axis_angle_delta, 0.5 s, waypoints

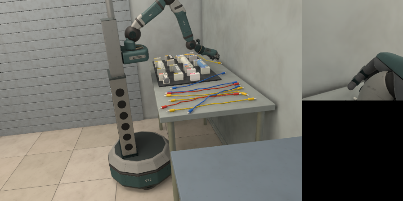R 656 -62 914, 54 39 -75, 66 -75 8, 13, tips 15 27 125, 16 67 126, 6 43 74. Base. Camera -169 -1700 1371, 16 91 -39, 97 -22 -10

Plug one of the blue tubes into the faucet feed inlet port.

position: 1.5 -5.6 -7.1; rotation: 0.63 -0.21 -0.75 15.0; gripper: 1.3; thumb: 0.0 0.0 -0.1; index: 0.0 0.0 0.0; middle: 0.0 0.0 0.0
base: 0.0 0.0 0.0
